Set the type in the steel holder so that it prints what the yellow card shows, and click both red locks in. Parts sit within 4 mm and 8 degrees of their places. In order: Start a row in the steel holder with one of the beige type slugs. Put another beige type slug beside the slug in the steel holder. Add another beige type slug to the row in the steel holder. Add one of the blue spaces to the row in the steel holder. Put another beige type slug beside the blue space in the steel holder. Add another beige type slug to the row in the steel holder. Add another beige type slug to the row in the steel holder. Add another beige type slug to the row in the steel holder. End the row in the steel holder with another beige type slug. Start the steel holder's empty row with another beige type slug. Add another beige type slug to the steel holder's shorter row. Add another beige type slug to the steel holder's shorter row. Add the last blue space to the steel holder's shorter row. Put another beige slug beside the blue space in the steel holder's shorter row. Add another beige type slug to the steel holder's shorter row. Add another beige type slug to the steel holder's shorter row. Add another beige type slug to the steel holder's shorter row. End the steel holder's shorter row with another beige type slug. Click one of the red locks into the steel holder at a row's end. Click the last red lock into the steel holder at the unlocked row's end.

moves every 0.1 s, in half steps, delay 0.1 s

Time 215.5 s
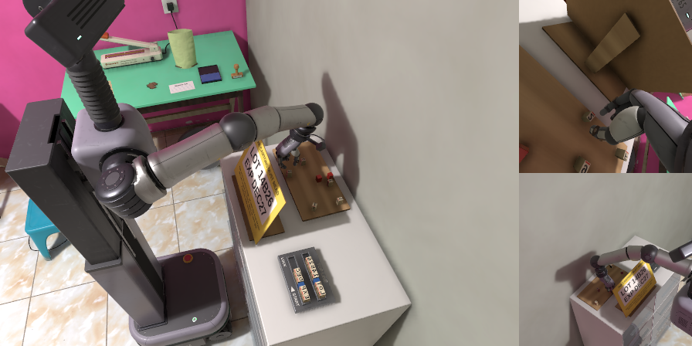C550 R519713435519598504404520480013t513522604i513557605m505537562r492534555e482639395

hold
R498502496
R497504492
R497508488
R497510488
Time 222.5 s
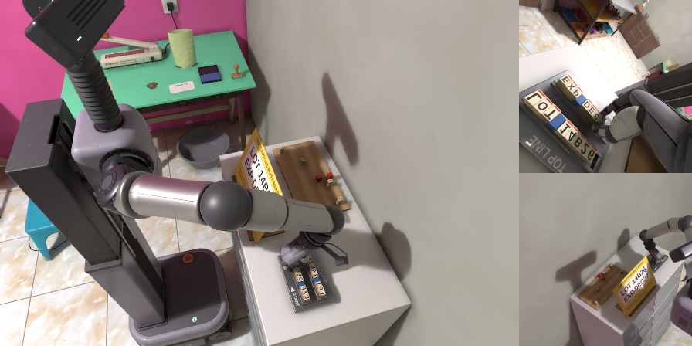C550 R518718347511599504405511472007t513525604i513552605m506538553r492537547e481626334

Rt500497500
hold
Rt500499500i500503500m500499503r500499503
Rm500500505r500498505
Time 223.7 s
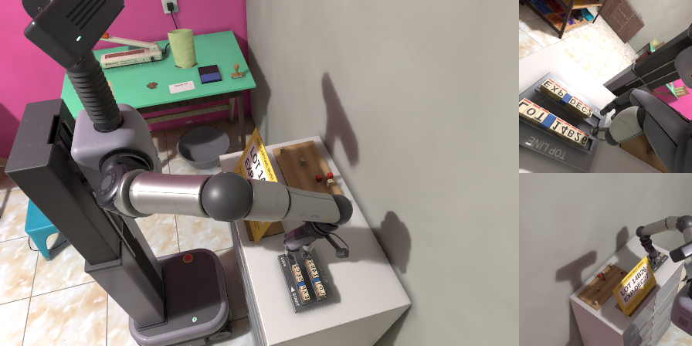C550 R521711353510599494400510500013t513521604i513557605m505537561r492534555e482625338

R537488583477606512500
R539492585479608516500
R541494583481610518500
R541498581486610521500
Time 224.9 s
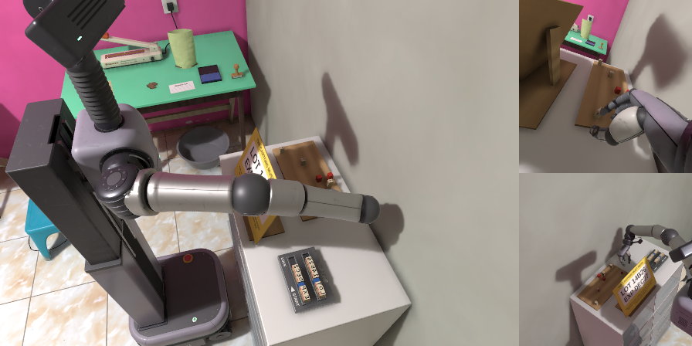C550 R538711389454589505515502599013t513521604i513557605m505537562r492534556e491644353

R512510525505542508500
R507510517504528506500
R505510512502518502500
R503508508502512502500
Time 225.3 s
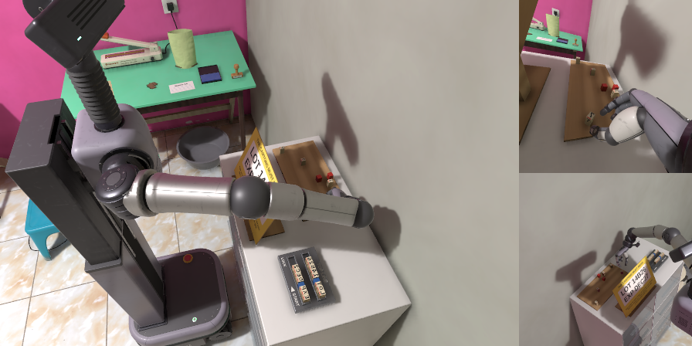C550 R541713394452586519538500593013t513521604i513557605m505537562r492534556e490643351

R501506506
R498504504
hold
hold
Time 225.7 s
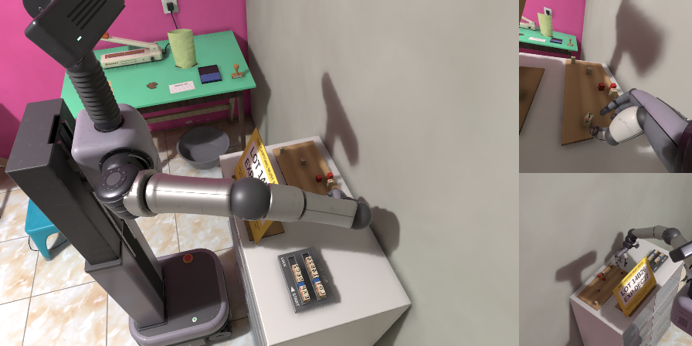C550 R541714395453585521541500591013t513521604i513557605m505537562r492534556e490643350

hold
R491502509
R481504516
R478506520
R478508520
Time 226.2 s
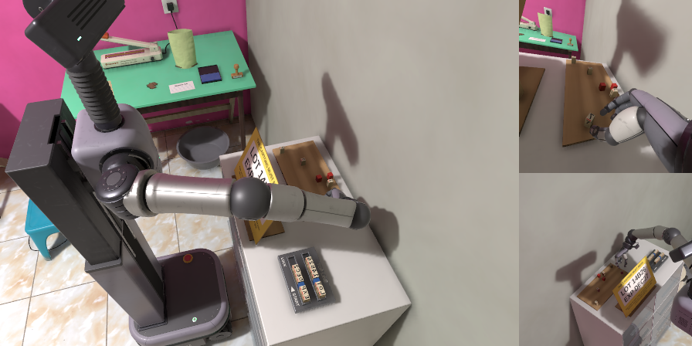C550 R540715396453585521541500591013t513521604i513557605m505537562r492534556e490643350

R483512515
R489514511
R495516506
R496518502
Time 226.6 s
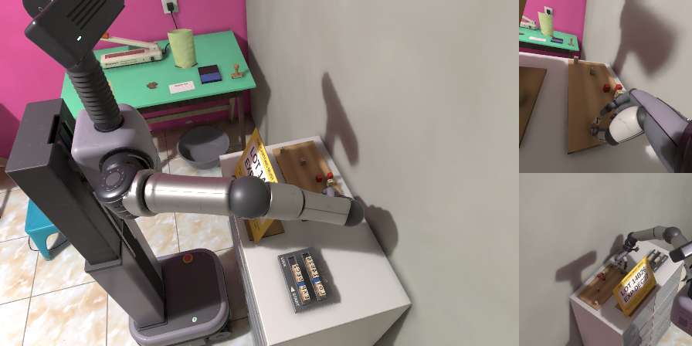C550 R537717398453586521541500591013t513521604i513557605m505537562r492534556e490642350

R496516502
R498510502t500503500i499497500
R498506502t500504500i500496500
hold
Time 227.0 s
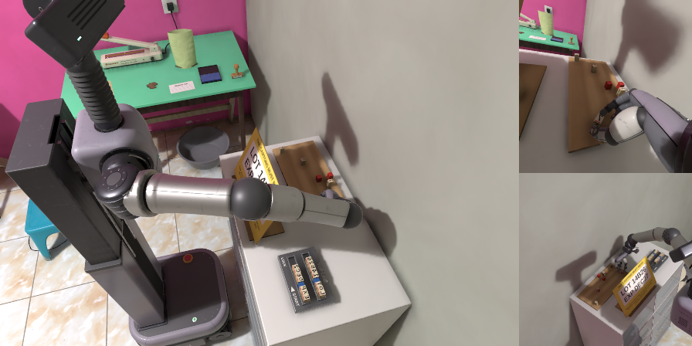C550 R537719398453585521541500591012t513522604i513556605m505537562r492534556e490644350

Rt500503500i500496500
Rt500503500i500496500
Ri500496500
Rt500499500i500499500
Rt501504499i501495498m500499500r500500499
Rt501509498i502491497m500500497r500500497
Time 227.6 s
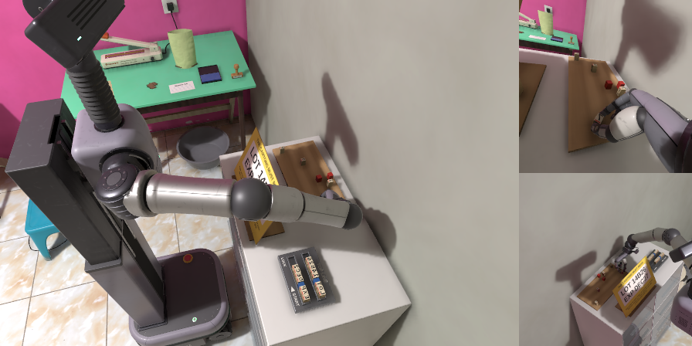C550 R537720398453585521541500591006t513525604i513552606m505537562r492534556e490644350

Rt501510497
R496496500m500500497
R496488500i501491497m500500497r500500498
R498476500r500500498
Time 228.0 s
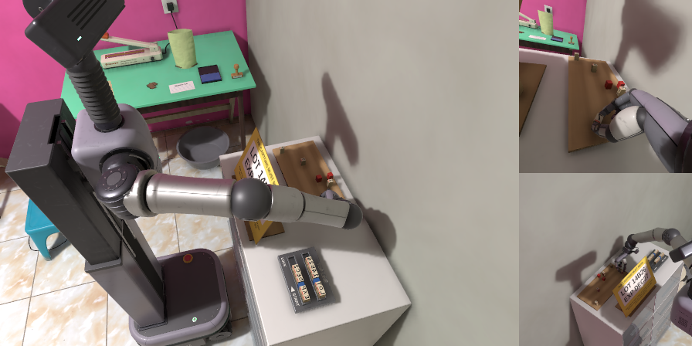C550 R537720398453585521541500591004t513527604i514551605m505537559r492534553e490644350

R498458502m500500497r500500498
R496444496500504498500
R485434467500518498500m500500498r500500498
R472434432500534498500
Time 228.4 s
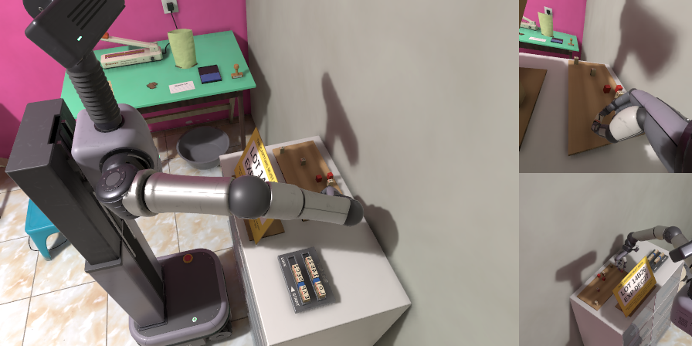C550 R537715398453586522542500591004t513527604i514550605m505537556r492534551e490640349

R455444393500554500500m500500498r500501498
R441460369500566500500
R434476355500574502500
R430488355500576502500m500501499r500501499
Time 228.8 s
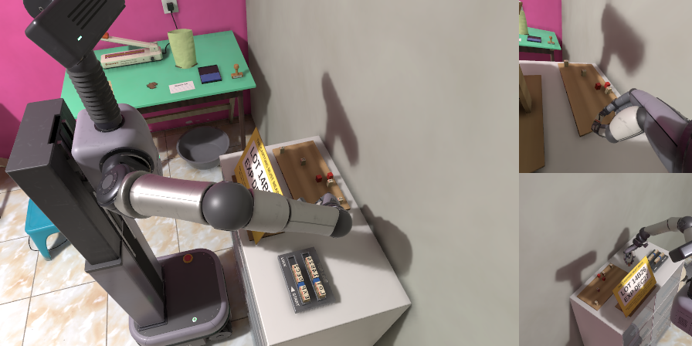C550 R533706384461586532563500577004t513527604i514550605m505537554r492534549e479626332

R433500369502572502500
R440508387502562502500
R452514410500550502500
R466516429498538502500r500501499
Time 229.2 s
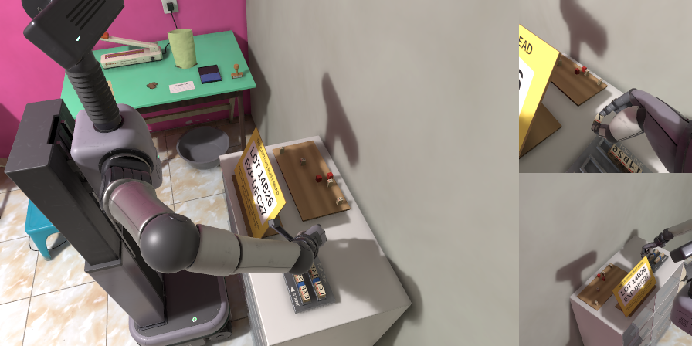C550 R522705359479586547591499542005t513527604i514550605m505538553r492535548e456620309

R476516450498528502500
R483516465498518500500
R488514479500512500500
R495512488
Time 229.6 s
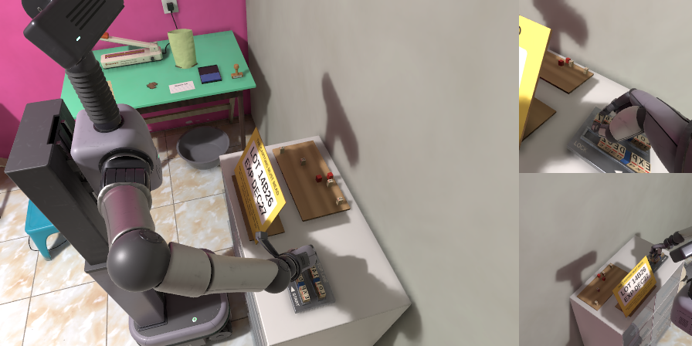C550 R518707352485586549596500528005t513527604i514550605m505538553r492536547e451621306

R498508494
hold
R498502500
hold
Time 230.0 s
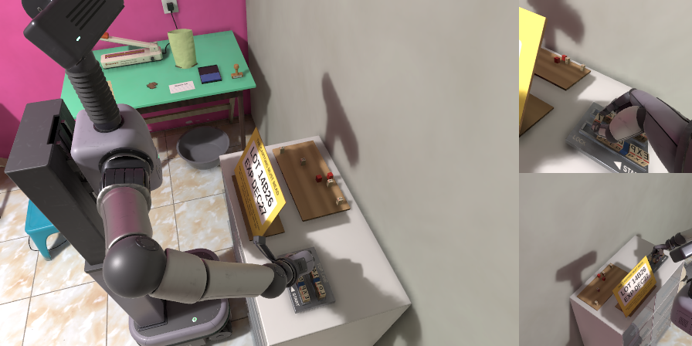C550 R518709350487586550597500526005t513527604i514550605m505538553r492536547e449622304

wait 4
R500500504
hold
hold
hold
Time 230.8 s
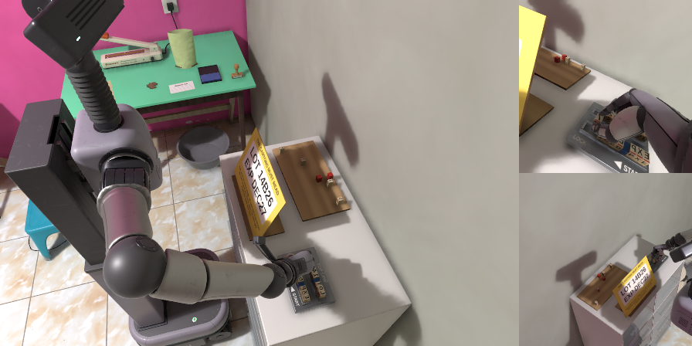C550 R518709350487586550597500526005t513527604i514550605m505538553r492536547e450622304

R502506502500502500500
R502512502500504498500
R502520502
R500524500
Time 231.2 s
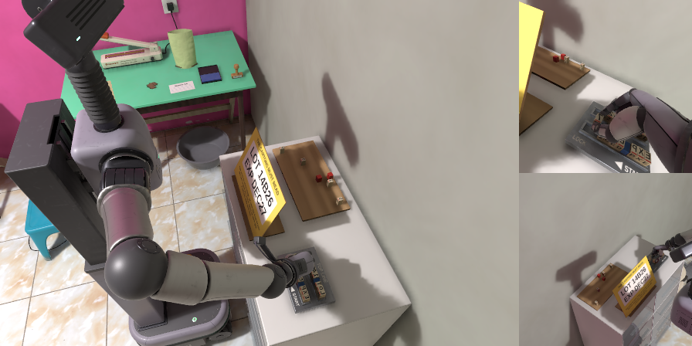C550 R518711350488586550597499525005t513527604i514550605m505538553r492536547e450623304

R500526500
R500524502
R500522502
R498518502
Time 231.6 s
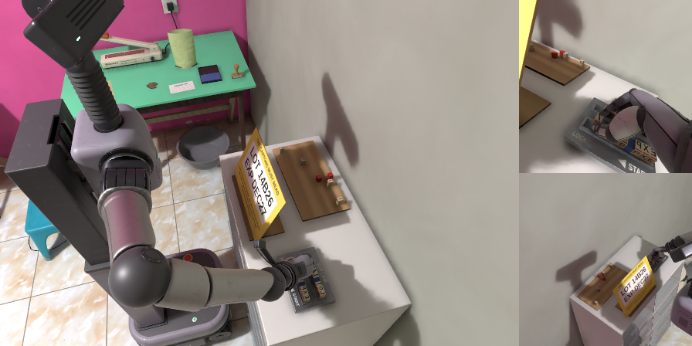C550 R518715350488586550597499524005t513527604i514550605m505538553r492536547e450627303

R498514500
R500510500
R500506498
R502502498
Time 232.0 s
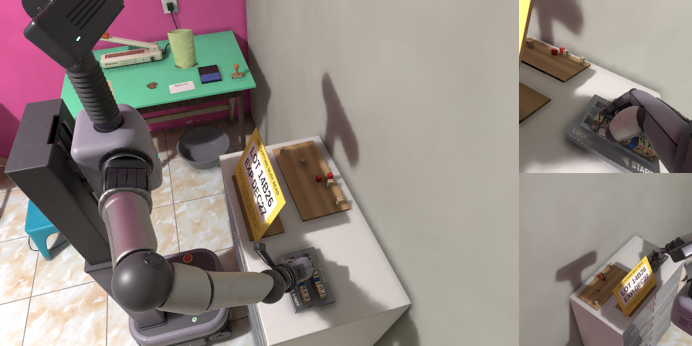C550 R518717350488586550597499524005t513527604i514550605m505538553r492536547e451630302

hold
R500500500t502509498
R500502500
hold
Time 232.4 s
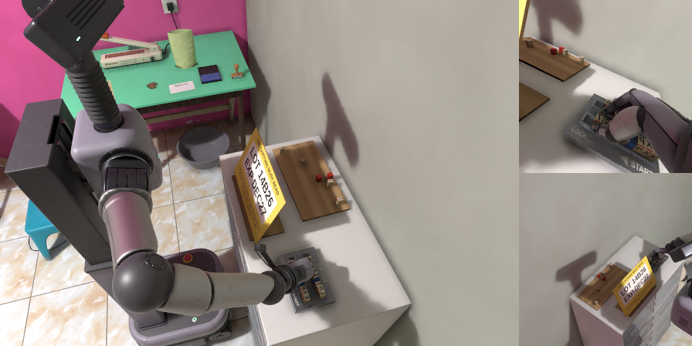C550 R518718349488586550597499524005t513527604i514550605m505538553r492536547e451630302

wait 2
Rt500505499i500496499
Rt499500500i500499500
Rt500498500i500502500
Rt500497500i500503500
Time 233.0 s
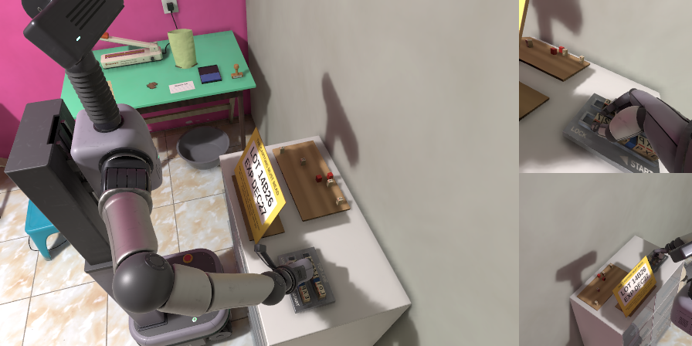C550 R518718349488586550597499524006t514526604i513551605m505538553r492536547e451630302

Rt500497500i500504500
hold
Ri500503500m500500502r500499503
Rm500499505r500498505
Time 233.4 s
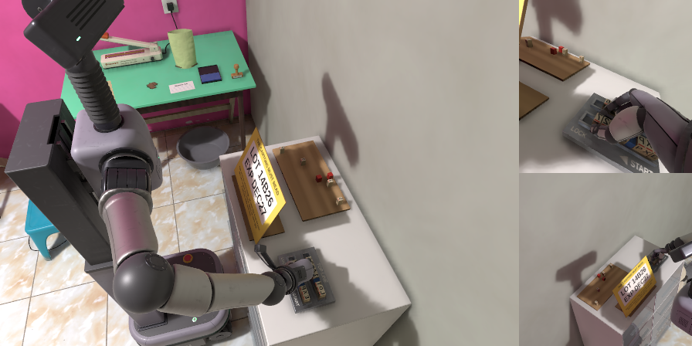C550 R518718349488586550597499524011t513523604i513555605m505538553r492536547e451631302

R498494502t499499500i499502500m500498506r500498506
R498484502r500499505
R498466502m500500502r500499504
R498446504m500500502
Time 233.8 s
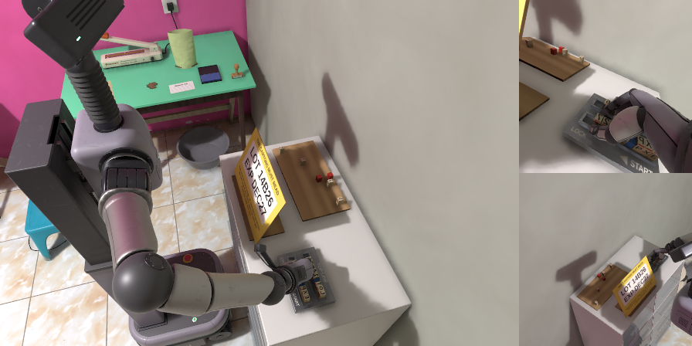C550 R518717349488586550597499524012t513522604i513557605m505536558r492534553e451630302

R497420508
R495396514m500500502e486398549
R492374525m500500502e489364587
R489356541498500500500e491340631
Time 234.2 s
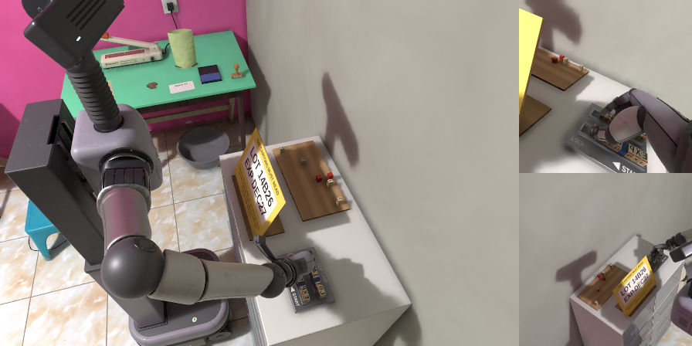C550 R518704350488586550597499524012t513522604i513557605m505536560r492533555e448614309

R487350561e486340670
R487350581496498498500m500501501e481358698
R490362601496498498500e474388711
R496376621494496499500e468422711
